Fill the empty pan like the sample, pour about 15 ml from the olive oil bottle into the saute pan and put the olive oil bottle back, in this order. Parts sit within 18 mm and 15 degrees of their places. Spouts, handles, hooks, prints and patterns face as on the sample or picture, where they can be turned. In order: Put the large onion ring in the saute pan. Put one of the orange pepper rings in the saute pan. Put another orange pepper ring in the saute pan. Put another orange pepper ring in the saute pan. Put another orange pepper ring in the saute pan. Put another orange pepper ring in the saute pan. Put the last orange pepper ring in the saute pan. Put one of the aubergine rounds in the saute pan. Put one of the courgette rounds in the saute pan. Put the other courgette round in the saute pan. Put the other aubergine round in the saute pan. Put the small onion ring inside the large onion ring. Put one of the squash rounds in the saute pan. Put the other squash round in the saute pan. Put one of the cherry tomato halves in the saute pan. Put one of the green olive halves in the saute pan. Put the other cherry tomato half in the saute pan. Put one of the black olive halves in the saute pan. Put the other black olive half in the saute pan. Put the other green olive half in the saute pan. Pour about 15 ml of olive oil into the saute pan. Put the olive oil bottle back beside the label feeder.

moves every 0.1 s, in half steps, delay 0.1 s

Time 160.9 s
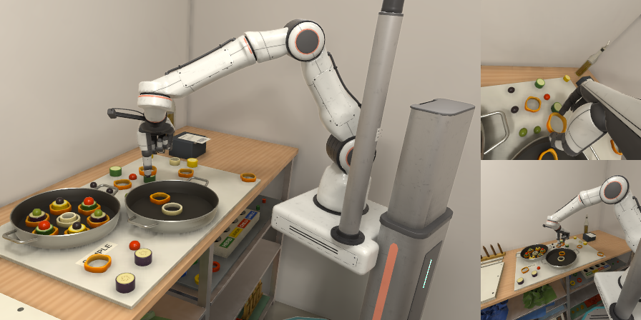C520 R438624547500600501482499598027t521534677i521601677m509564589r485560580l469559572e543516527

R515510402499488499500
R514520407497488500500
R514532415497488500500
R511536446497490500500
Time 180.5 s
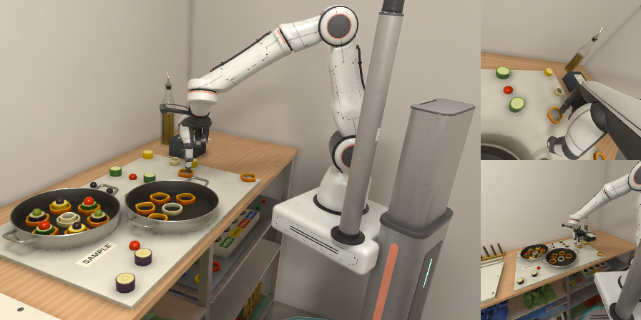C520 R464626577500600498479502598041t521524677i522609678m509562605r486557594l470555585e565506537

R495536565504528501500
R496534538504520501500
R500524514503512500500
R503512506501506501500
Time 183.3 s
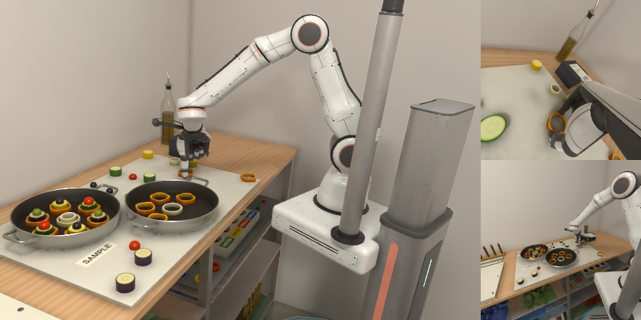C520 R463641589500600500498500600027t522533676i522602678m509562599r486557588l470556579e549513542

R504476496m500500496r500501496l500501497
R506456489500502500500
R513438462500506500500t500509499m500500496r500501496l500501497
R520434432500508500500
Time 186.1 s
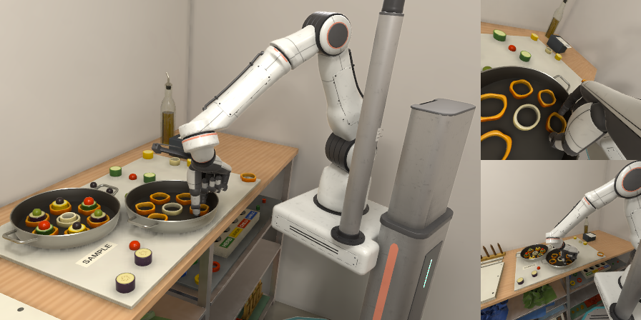C520 R482639520500600500519500598028t521533677i522601678m509563589r485560580l469559572e555511519

Rt500498500i500502500
Rt500494500i500505500m500499502r500499502l500499502
Rt500494500i500505500m500499508r501496504
Rt500494500i499505500m500499508r500498509l500499506
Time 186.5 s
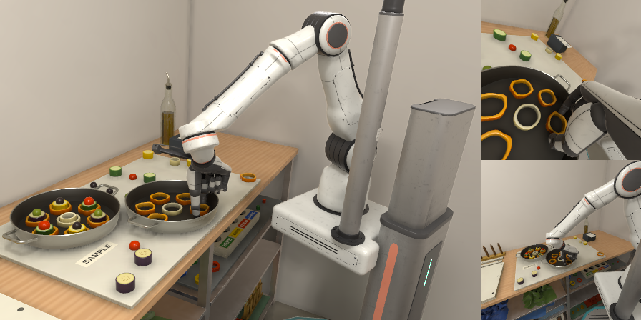C520 R482639520500600500519500598033t521530677i522605678m509563590r485560580l469559572e555511519

R501496501t500497500i499504500m500500509r500499506l501499504
R503478503499504499500t500497500i499505500m500500508r500500505l502498508
R504456507500510500500t500499500i500501500m500500507r500500503
R513434524500518500500r500500503l501499505
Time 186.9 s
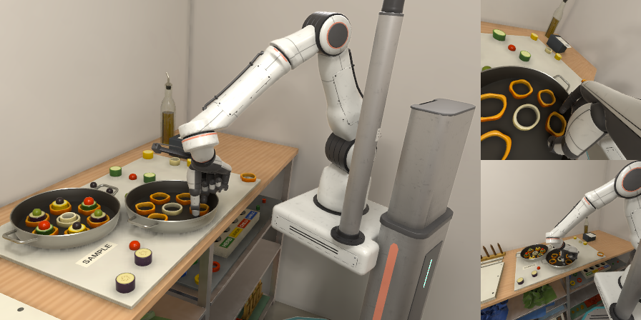C520 R482639520500600500519500598040t521524677i521610678m509562599r486558587l469557578e556511520

R526426545500526500500r500500503
R540446571500532500500i500499500r500500503l500500502
R550478589500534500500r500500503
R553496597501534499500
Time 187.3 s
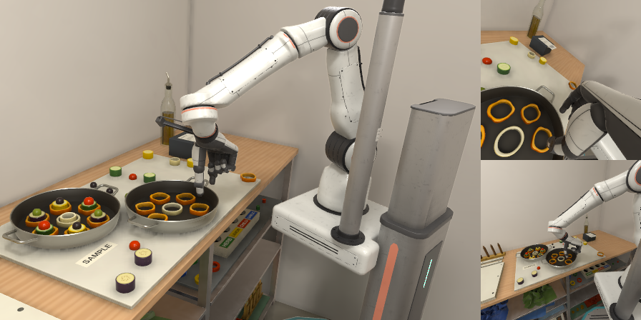C520 R485625527499600500534501594041t521523677i521610678m509562605r486557591l470556583e564507526

R556500600501534499500
R557500599501532499500
R556500597501532499500
R556500597503534497500
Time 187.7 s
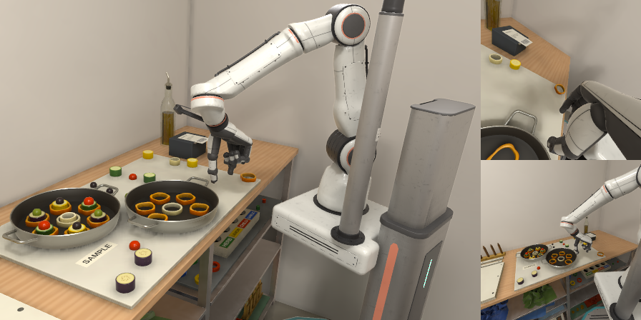C520 R497624547499600499556502583041t521523677i521610678m509562605r486557594l470556584e571505532

R556502600503534497500
R557506602503534497500
R554512596504532499500
R553524592504532499500
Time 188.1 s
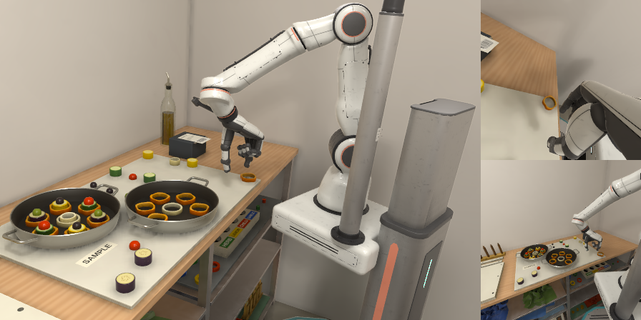C520 R510624571499600498577501564041t521523677i521610678m509562605r486557594l470556584e574504536

R548534585503530497500
R534540559501524499500
R517536528503516500500
R509522508504508499500
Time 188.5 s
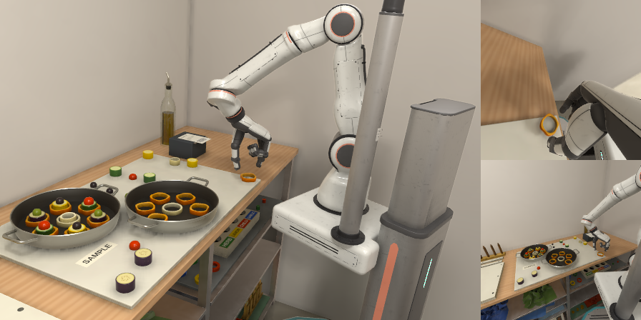C520 R518631588499600498589501546041t521524677i521610678m509562605r486557594l470556584e571505541

hold
hold
hold
R503516500
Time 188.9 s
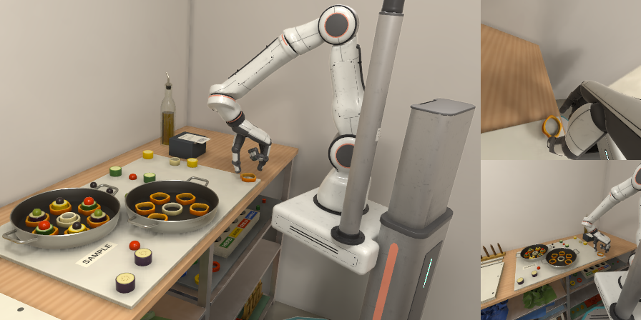C520 R519634589500600500590500543041t521524677i521610678m509562605r486557594l470556584e568506542

R503532500
R503530500
R500520500t500504500i500497500
R500512500t500510500i500491500
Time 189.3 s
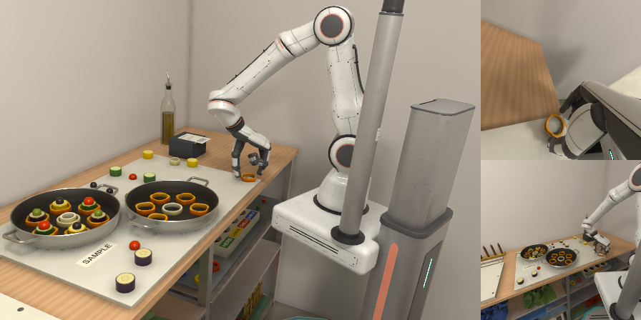C520 R520638589500600500590500543041t521524677i521610678m509562605r486557594l470556584e565507543

R501506501t500513500i500487500
Rt500502500i500498500
R503500500t501505499i501495499m500500498r500500498l501500498
Rt501508498i501492498m500500495r500500496l501500496
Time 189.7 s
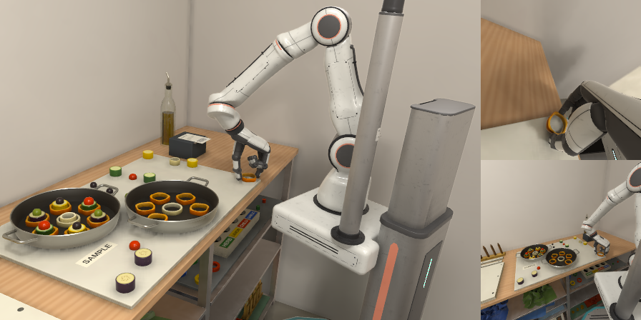C520 R519641589500600500590500543030t521531677i521603679m509562605r486557594l470556584e564507544

Rt501510498i501491498r500500496
Rt501511498i501490498m500500495r500500496l501501496
Rm500500496r500500496l501501496
Rm500500496r500500496
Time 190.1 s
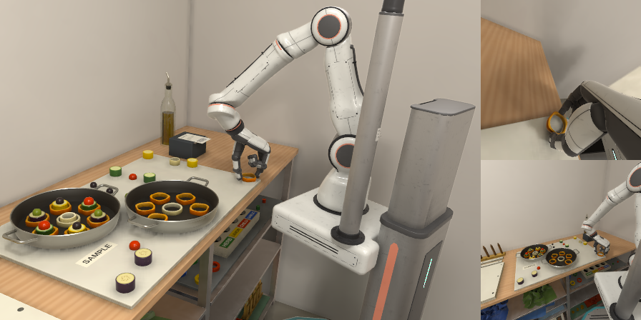C520 R519641589500600500590500543028t521532677i522602678m509562599r486557589l470557580e564507544

Rm500500496r500501496l500501497
R503496500m500500496r500501496l500501497
R501480499m500500496r500501496l500501497
R497460492500498500500m500500496r499501496l500501497
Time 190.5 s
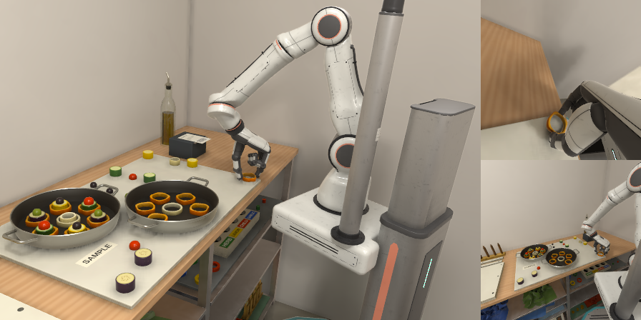C520 R520640589500600500590500543028t521533676i522602678m509562594r486558584l470558575e564507544

R486442469500496500500
R473438445500496500500m500501497r499502498l500501498
R462448428500494500500
R456464417500494500500
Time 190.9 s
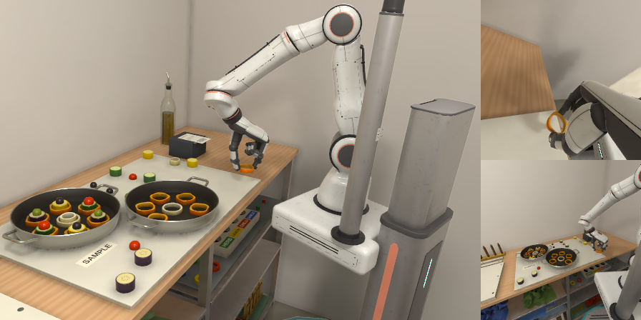C520 R516629582500600500590500545027t522533676i522601678m509563590r486559581l469559573e570505540

R453478411497494500500m500501500r500502499
R453488411497494500500
R453492408497494500500
R453496408497494500500
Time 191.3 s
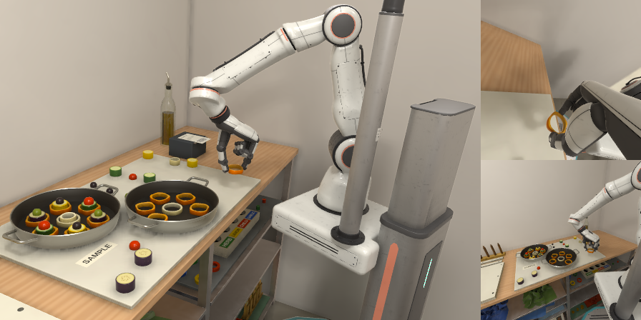C520 R506624564500600501587499549028t522533676i522601678m509564589r486561580l469559572e567506536

R454500410497494500500
R454500410497494503500
R453500411497494503500
R452500410496494501500
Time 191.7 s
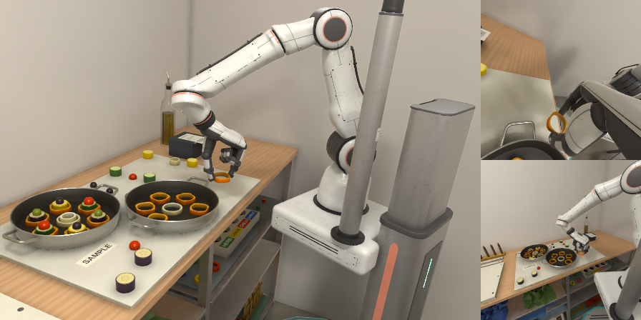C520 R496623544501600501585499552028t522533676i522601678m509564589r486561579l469559572e559508531

R453502408497496500500
R454502410499494501500
R454506410497494503500
R453512411496494501500
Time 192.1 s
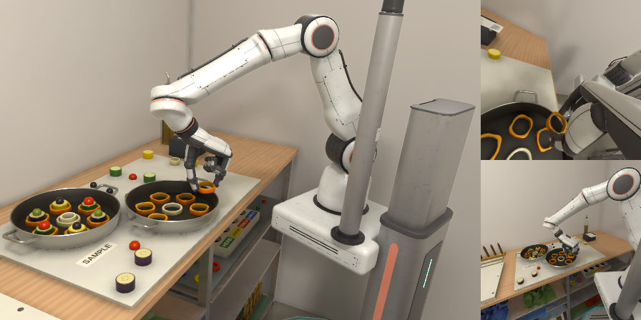C520 R484623521501600502582498557028t522533676i522601678m509564589r486561579l469559572e549513524

R454524415496494501500
R459534422497494503500
R474536446
R489532475497496503500
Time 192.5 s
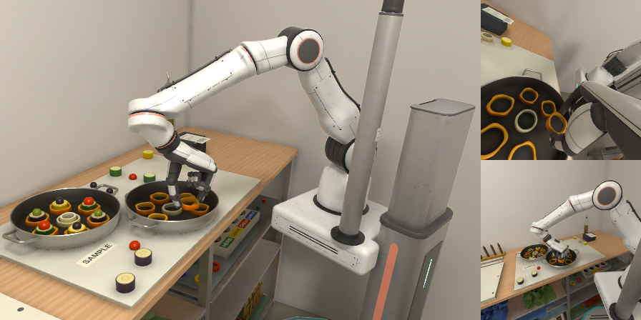C520 R475629504501600501580499560028t522533676i522601678m509564589r486561579l469559572e539521515

R496520493
hold
hold
hold
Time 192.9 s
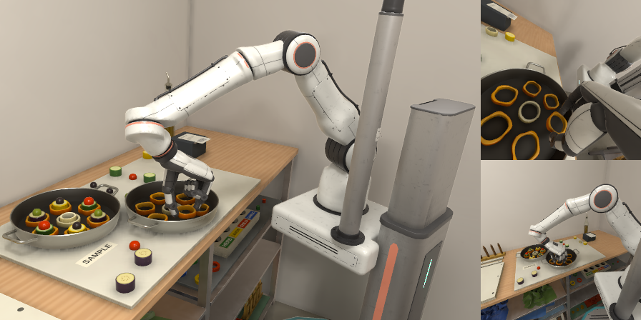C520 R474633502500600500579500561028t522533676i522601678m509564589r486561579l469559572e537524513

R501514501
R501530501
R501530501
R501520501t501507499i501493499
